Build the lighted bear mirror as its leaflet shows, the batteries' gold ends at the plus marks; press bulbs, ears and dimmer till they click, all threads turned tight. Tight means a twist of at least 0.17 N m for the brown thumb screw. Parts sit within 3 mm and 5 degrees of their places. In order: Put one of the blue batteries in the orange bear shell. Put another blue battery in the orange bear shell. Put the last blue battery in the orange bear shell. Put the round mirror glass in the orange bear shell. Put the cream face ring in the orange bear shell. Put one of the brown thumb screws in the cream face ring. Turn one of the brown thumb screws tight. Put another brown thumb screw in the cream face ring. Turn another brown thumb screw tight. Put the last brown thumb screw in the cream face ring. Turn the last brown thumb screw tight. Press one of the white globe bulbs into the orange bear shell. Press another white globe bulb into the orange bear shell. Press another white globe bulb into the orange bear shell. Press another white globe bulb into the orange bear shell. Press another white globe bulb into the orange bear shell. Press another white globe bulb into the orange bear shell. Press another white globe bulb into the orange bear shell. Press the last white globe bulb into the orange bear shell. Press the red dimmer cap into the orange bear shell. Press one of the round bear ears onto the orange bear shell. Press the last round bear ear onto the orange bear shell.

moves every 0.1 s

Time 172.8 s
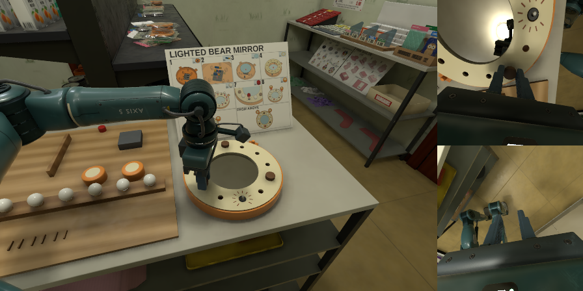C539 R597576274500600500594500465030e634532210 L492597336501600501482501402024e418544322 E517539

L499504500
L499496500
L500493500
L500491499
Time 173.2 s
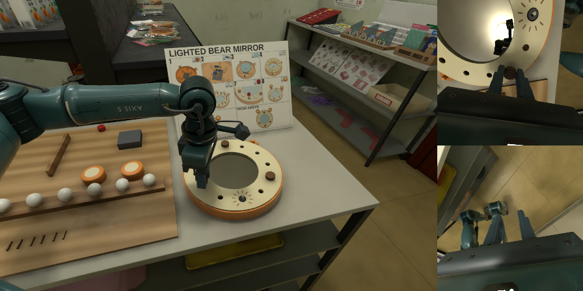C539 R597576274500600500594500465030e634532209 L492596336501600500482500402024e418543322 E517539

hold
L500498501
hold
hold
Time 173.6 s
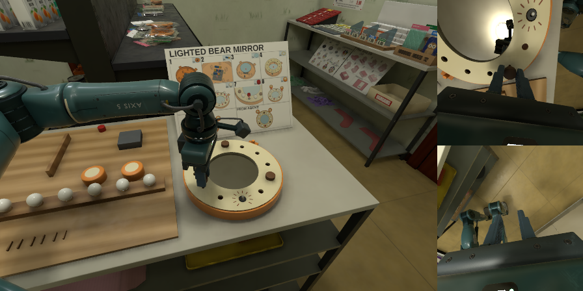C539 R597576274500600500594500465030e634532209 L492595336501600500482500402023e418542322 E517539

L500501500
L500503500
L500505500
L500506500
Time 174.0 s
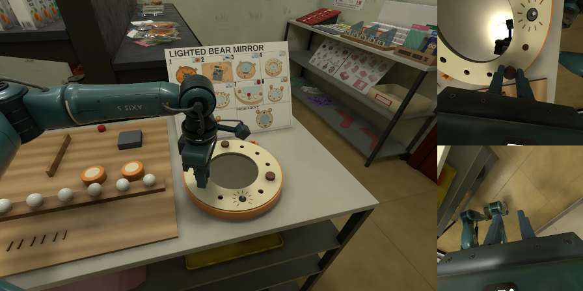C539 R597576274500600500594500465030e634532209 L492596336501600500482501402023e418543322 E517539

L500506500
L500506500
L500505500
L500506499499500500500
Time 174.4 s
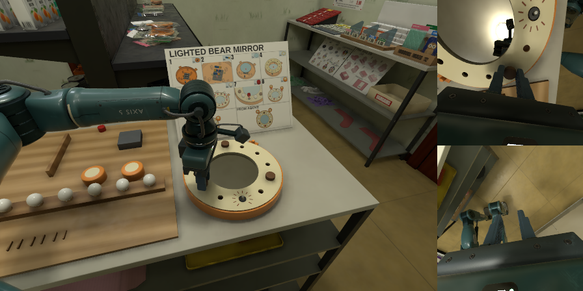C539 R597576274500600500594500465030e634532209 L492598336501600500482500402023e418544322 E517539

L500506499
L500505500
hold
L500501500
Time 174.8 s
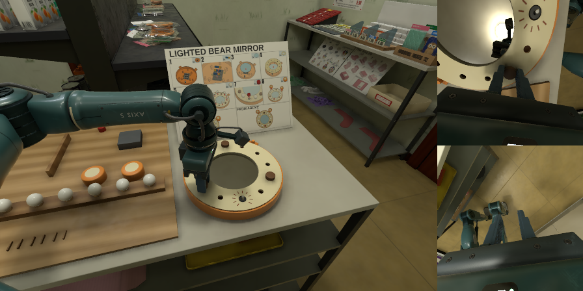C539 R597576274500600500594500465030e634532209 L492600336501600500482500402023e418545322 E517539

hold
hold
L500501500
L500502500500504500500
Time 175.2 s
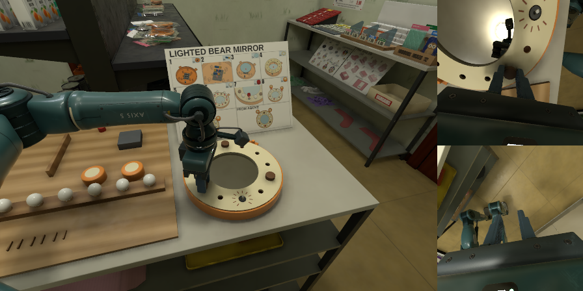C539 R597576274500600500594500465030e634532209 L492600336501600500481500402023e418545322 E517539

L500503499500524500500
L500503499500547500500
L500503499500558500500e499498500
L500503500500560499500
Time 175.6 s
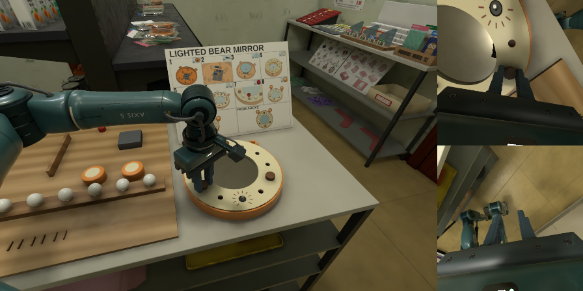C539 R597576274500600500594500465030e634532209 L492600336500600500424500434023e418545322 E517539

L500502500500560499500
L500502500500561499500
L500502500500561499500
L500502500500561499500e500498500
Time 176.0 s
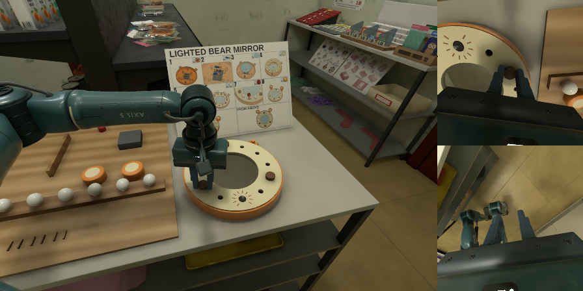C539 R597576274500600500594500465030e634532209 L491600336500600500402500518023e418544322 E517539

L501502500500560499500
L501502501500560499500
L501502501500560498500
L501502501500560498500e498498499
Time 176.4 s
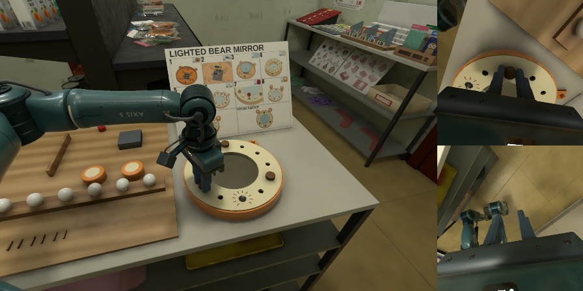C539 R597576274500600500594500465030e634532209 L491600336500600500451500587023e418544322 E517539

L502502500499561499500
L502502500499561499500
L502502500499561499500
L502502500499560499500
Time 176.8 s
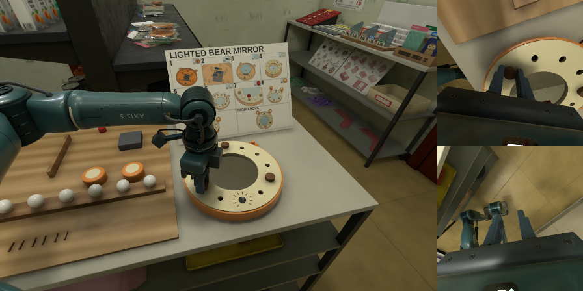C539 R597577274500600500594500465030e634532209 L491601336499600500536500593023e418544322 E517539

L502502500499561499500
L502502499499561499500
L502502499499561499500e499499500
L502502499499561499500
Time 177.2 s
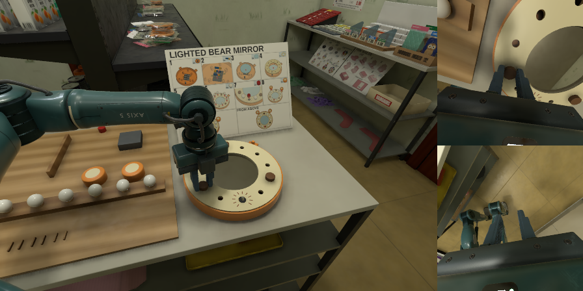C539 R597577274500600500594500465030e634532209 L491601336500600501591500541023e418544322 E517539

L502502499499561499500
L502502499499560499500
L502502499499561499500e502498501
L501502498500560499500
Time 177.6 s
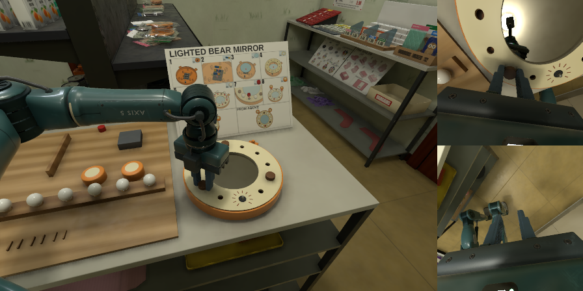C539 R597576274500600500594500465030e634531209 L492600336500600500583500445023e418542322 E517539

L501502498500560499500
L501502498499557499500
L501502499499536500500
L500502499499513500500
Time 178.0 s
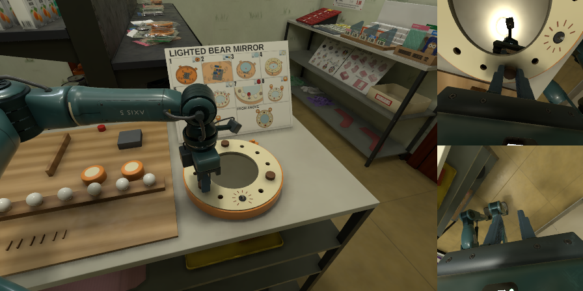C539 R597576274500600500594500465030e634531209 L492600336500600500534500406023e418542322 E517539

hold
hold
L500502499499500500510
hold
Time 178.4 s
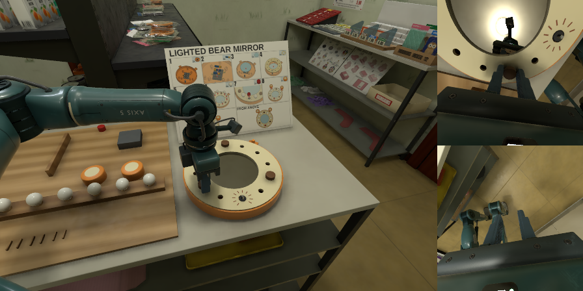C539 R597576274500600500594500465030e634531209 L492600336500600500533500406030e418542322 E517539

hold
hold
L500500500500496500500
L500500500500476500500
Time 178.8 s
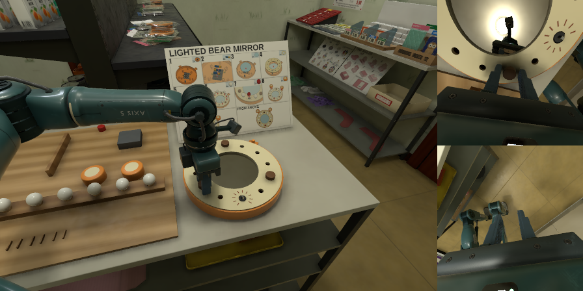C539 R597576274500600500594500465030e634531209 L492600336500600500539500408033e418542322 E517539

L500500500500454500500e500497500
L500500500500444500500
L500499500500442500500
L500500500500441501500
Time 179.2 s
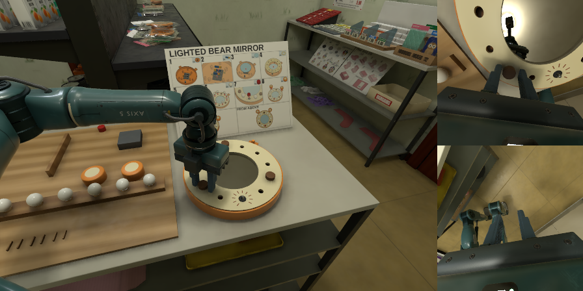C539 R597576274500600500594500465030e634532209 L492600336501600500594499466033e418542322 E517539

L500500500500441501500
L500500500500441500500
L500500500500441500500
L500500500500441500500e500498500
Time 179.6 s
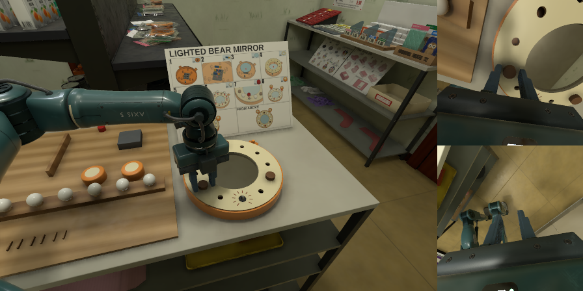C539 R597576274500600500594500465030e634532209 L492601336500600500586500551033e418543322 E517539

L500500500500441500500
L500500500500442500500
L500500500500441501500
L500500500500442501500
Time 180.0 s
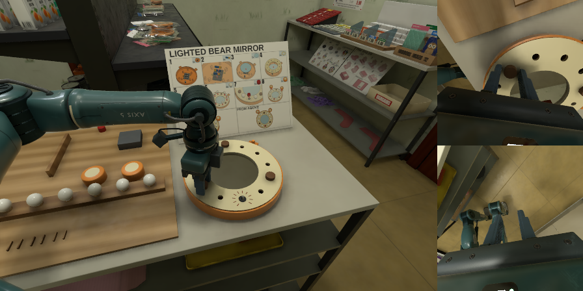C539 R597576274500600500594500465030e634532209 L492601336500600500516500599033e418543322 E517539

L500500500500442500500e500499500
L499500500500441500500
L500499500500441500500
L500500500500442500500
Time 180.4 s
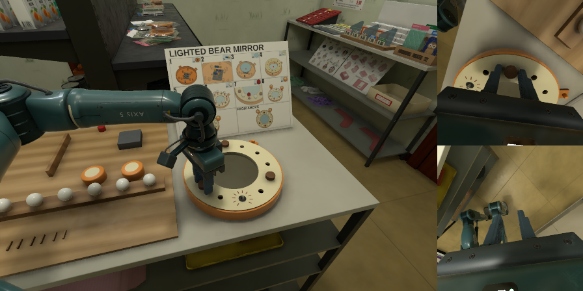C539 R597576274500600500594500465030e634532209 L492600336501600500435500576033e418543322 E517539

L500500500500442501500
L500500500500441501500e499500500
L500500500500441500500
L500500500500440500500
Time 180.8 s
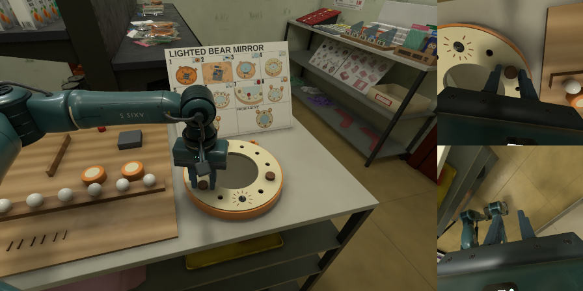C539 R597576274500600500594500465030e634532209 L492600336501600500400501499033e418544322 E517539

L500500500499441500500e500499500
L500500500499441500500
L499500500500442501500
L499500500500441501500
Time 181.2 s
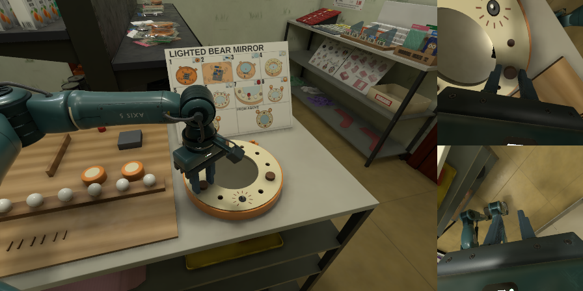C539 R597576274500600500594500465030e634532209 L491601336500600500437500422033e418544322 E517539

L500500500500445501500
L500500500500466500500
L501500500500488500500
L500500500500498500500
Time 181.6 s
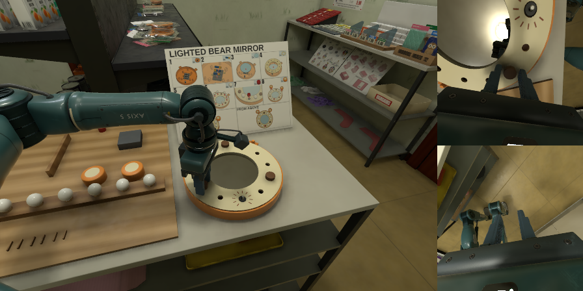C539 R597576274500600500594500465030e634532209 L492601336500600500474500404033e418545322 E517539

hold
L500500500500500500487
hold
hold
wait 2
